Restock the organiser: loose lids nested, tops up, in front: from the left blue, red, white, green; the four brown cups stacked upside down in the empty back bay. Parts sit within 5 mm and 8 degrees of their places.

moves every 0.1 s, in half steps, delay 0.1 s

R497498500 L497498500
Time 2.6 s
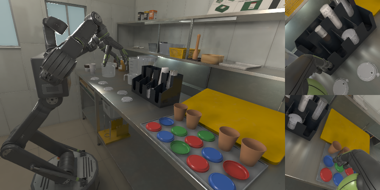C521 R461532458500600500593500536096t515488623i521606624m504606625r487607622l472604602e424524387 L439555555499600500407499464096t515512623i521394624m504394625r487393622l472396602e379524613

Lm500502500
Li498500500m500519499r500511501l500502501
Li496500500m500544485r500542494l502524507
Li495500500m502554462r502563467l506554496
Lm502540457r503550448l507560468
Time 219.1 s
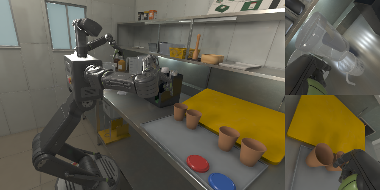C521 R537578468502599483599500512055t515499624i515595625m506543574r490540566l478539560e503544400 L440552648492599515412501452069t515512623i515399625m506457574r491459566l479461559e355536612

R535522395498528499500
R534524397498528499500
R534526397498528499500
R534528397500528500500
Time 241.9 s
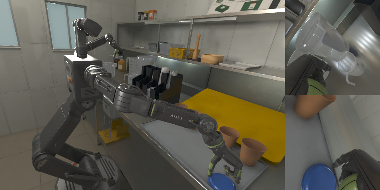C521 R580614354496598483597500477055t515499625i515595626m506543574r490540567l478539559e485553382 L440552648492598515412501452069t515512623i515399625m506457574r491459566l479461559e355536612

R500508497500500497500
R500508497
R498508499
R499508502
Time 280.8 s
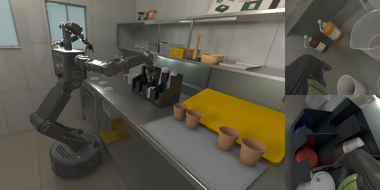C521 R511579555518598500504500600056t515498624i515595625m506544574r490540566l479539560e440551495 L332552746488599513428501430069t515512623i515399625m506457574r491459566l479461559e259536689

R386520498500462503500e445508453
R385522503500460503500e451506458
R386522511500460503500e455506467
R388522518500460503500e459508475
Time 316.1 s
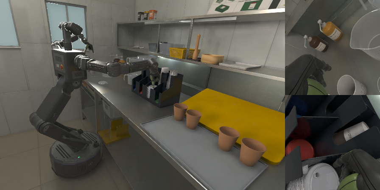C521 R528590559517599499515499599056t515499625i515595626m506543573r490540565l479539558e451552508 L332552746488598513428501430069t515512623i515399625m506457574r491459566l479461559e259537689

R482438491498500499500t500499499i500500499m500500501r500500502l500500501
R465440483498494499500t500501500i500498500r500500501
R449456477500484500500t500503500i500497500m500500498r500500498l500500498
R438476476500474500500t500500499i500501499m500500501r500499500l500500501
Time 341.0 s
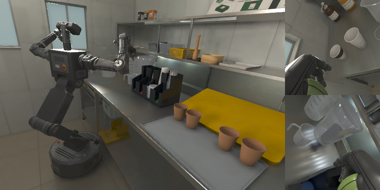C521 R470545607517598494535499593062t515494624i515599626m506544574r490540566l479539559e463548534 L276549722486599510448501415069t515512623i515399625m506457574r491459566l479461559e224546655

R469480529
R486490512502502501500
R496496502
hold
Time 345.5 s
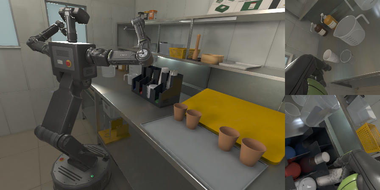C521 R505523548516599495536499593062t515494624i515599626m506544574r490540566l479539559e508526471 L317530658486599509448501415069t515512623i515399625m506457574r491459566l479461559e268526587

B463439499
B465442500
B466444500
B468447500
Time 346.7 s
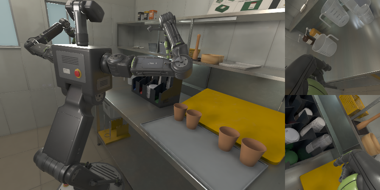C521 R542523491516599495537499593062t515494624i515599626m506544574r490540566l479539559e542526418 L354530602486598510448501415069t515512623i515399625m506457574r491459566l479461559e302526535

B498496499
B500499492
B500499482
B500498469
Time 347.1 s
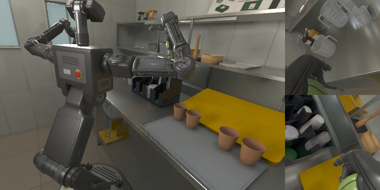C521 R543523488516599494537499593062t515494624i515599626m506544574r490540566l479539559e543526415 L356530600486599510447501415069t515512623i515399625m506457574r491459566l479461559e304526533

L504496495 B499496458
B499495448
B499494440
B499493433
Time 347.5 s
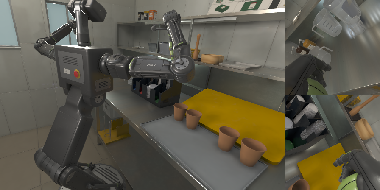C521 R548523469515599492550499587062t515494624i515599626m506544574r490540566l479539559e536526393 L378530606487599511436501423069t515512623i515399625m506457574r491459566l479461559e320526549

B498493427
B498493423
B498493421
B499493421
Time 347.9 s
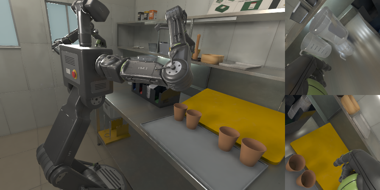C521 R550523442513599489566499575062t515494624i515599626m506544574r490540566l479539559e525526372 L409531609490599514422500437069t515512623i515399625m506457574r491459566l479461559e338526563

B499493423
B499493427
B498494432
B498495438
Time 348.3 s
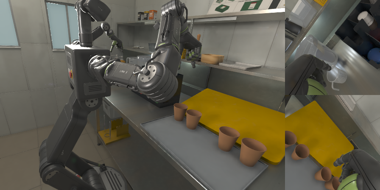C521 R544523406510599487583499556062t515494624i515599626m506544574r490540566l479539559e500526343 L451530603493599516409500459069t515512623i515399625m506457574r491459566l479461559e373526577

B499495446
B500496456
B500497467
B500498479
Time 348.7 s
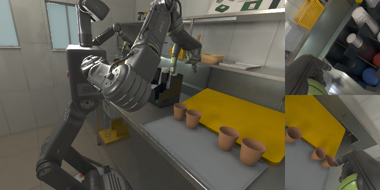C521 R536523386508599485590499543062t515494624i515599626m506544574r490540566l479539559e485526331 L473530595496598517404500473069t515512623i515399625m506457574r491459566l479461559e391526581

B500499490
hold
hold
hold
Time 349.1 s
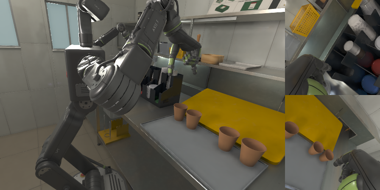C521 R535523383508599485591499541062t515494624i515599626m506544574r490540566l479539559e483526330 L478530593496599517403500476069t515512623i515399625m506457574r491459566l479461559e394526581

hold
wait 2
Ri500501500
Rt500499500i502502500m500500504
Rt500497500i504503500m499505523
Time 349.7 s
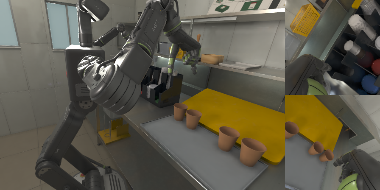C521 R534523383508599485591499541063t515494624i515600625m506544574r490540566l479539559e483526330 L478530593496599517403501476069t515512623i515399625m506457574r491459566l479461559e394526581

Rt500495499i507504499m498528544
Rt500495499i507505499m498552543
Rm499554525
Rm503533506
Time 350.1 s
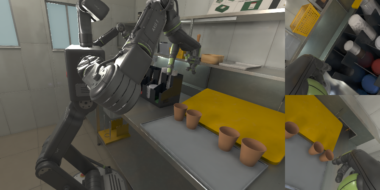C521 R534523383508599485591499541089t515488623i522603625m504581624r490540566l479539559e483526330 L478530593496599517403501476069t515512623i515399625m506457574r491459566l479461559e394526581

Rm502516500
hold
hold
hold
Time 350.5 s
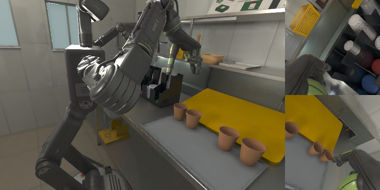C521 R534523383508599485591499541096t515488623i524605624m506606625r490540566l479539559e483526330 L478530593496599517403501476069t515512623i515399625m506457574r491459566l479461559e394526581

R496504517
R492510539500498500500
R489518568
R489526591500496500500
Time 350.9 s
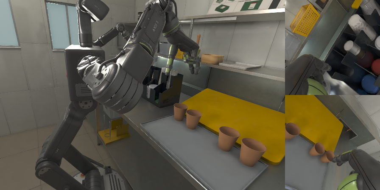C521 R534524388508599485591499541096t515488623i524605624m506606625r490540566l479539559e487524332 L478530593496599517403501476069t515512623i515399625m506457574r491459566l479461559e394526581

R490532605
R493534607501496498500
R499536607501494498500e562476554
R504538603e562478560
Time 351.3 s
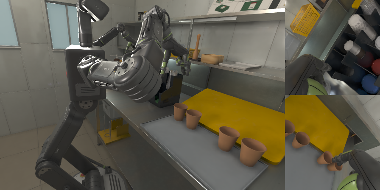C521 R532531411508598485590499544096t515488623i524605624m506606625r490540566l479539559e500519342 L478531593496599517403501476069t515512623i515399625m506457574r491459566l479461559e394526581

R510540600502496501500e563484568
R515542599502494501500e561492572
R523546596501494498500
R527548594501496498500
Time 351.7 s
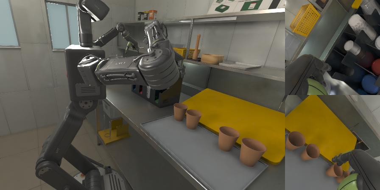C521 R536541434508599485588500547096t515488623i524605624m506606625r490540566l479539559e513517357 L478531593496599517403501476069t515512623i515399625m506457574r491459566l479461559e394526581

R533550590501496498500
R538554587501494498500
R543558581
R545560575503496500500
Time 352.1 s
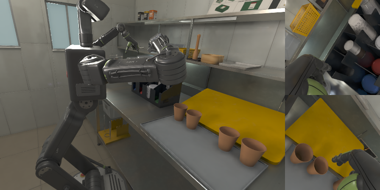C521 R542551451509598485587500549096t515488623i524605624m506606625r490540566l479539559e520520370 L478531594496599517403501476069t515512623i515399625m506457574r491459566l479461559e393526581

R549564570503496500500e521526560
R550570566501496498500
R548576559501496498500
R544582553501496498500
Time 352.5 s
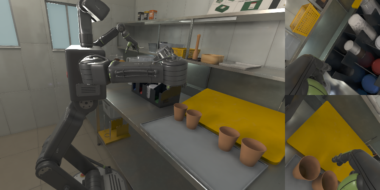C521 R554568469509598485585500552096t515488623i524605624m506606625r490540566l479539559e526528387 L478531593496599517403501476069t515512623i515399625m506457574r491459566l479461559e394526581

R539590541
R530590529501498498500
R520574516e501532521
R511550506e500520513
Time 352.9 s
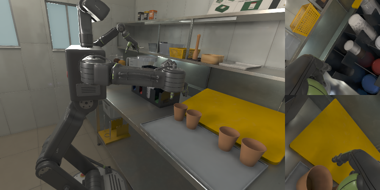C521 R562587478509598485584500554096t515488623i524605624m506606625r490540566l479539559e528537395 L478531594496599517403501476069t515512623i515399625m506457574r491459566l479461559e394526581

R504524501
hold
R500498497500500500500
hold
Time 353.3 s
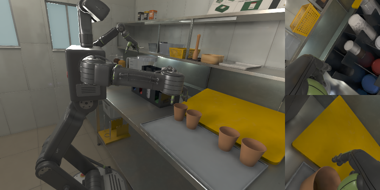C521 R563592479510598486584499554096t515488623i524605624m506606625r490540566l479539559e528539395 L478530593496599517403501476069t515512623i515399625m506457574r491459566l479461559e394527581

hold
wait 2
R507498491
R514500486
R517502483
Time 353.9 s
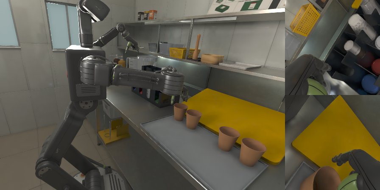C521 R564592478510598485584499554096t515488623i524605624m506606625r490540566l479539559e527539394 L478531594496599517403501476069t515512623i515399625m506457574r491459566l479461559e394526581

R515502484
R510502488
hold
R500498497
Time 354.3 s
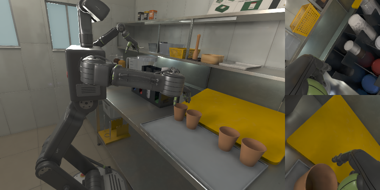C521 R567593476510598486584500554096t515488623i524605624m506606625r490540566l479539559e527539393 L478531593496599517403501476069t515512623i515399625m506457574r491459566l479461559e394527581

hold
hold
hold
R497496498
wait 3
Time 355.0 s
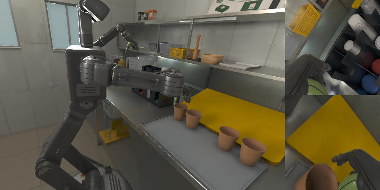C521 R567593476510598486584499554096t515488623i524605624m506606625r490540566l479539559e527539393 L478531593496599517403501476069t515512623i515399625m506457574r491459566l479461559e394527581

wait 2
R498506499
R498516499
R498524499
R498526499
R498522499
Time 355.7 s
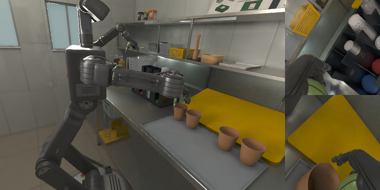C521 R567597476510598485584500554096t515488623i524605624m506606625r490540566l479539559e527542393 L478531593496599517403501476069t515512623i515399625m506457574r491459566l479461559e394527581

R500514497
R498506496
hold
hold
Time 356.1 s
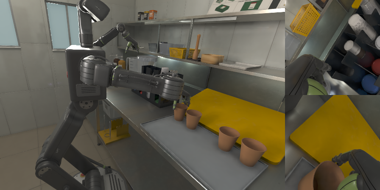C521 R567600476510598486584499554096t515488623i524605624m506606625r490540566l479539559e527543393 L478531593496599517403501476069t515512623i515399625m506457574r491459566l479461559e394527581

hold
Rt500505501i500497501m500497500
Rt500509502i500495501m500495500
Rt500508501i500495501
Rt500502501i500501500m500495500
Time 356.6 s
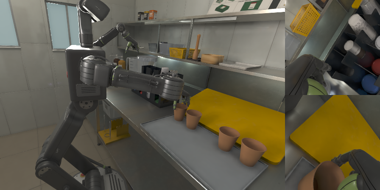C521 R567600476510598486584499554094t515493624i524601626m506603625r490540566l479539559e527543393 L478531593496599517403501476069t515512623i515399625m506457574r491459566l479461559e394527581

Ri500504499m500495500
Rm500495500
Rt501500500m500495500
Rt500499500m501500500
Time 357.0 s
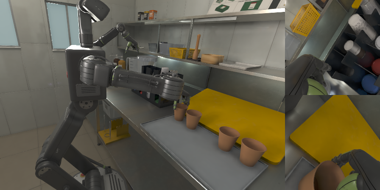C521 R567600476510598486584499554092t515493625i524604625m506597625r490540566l479539559e527543393 L478531593496599517403501476069t515512623i515399625m506457574r491459566l479461559e394527581

Rt500502500i500499500m501500500l500500499
Rr500500498l500501498
Rt500503501m500499500
Ri500499500m500498500r500500498
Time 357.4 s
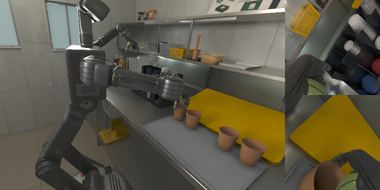C521 R567600476510598485584500554092t515493624i524603625m507598625r490540564l478540558e527543393 L478531593496599517403501476069t515512623i515399625m506457574r491459566l479461559e394527581

Rl501500499
Rm500497500r500500499
Ri499500500
Ri499498500
hold
Ri501498500
Ri501498500m500499500
Ri501498500
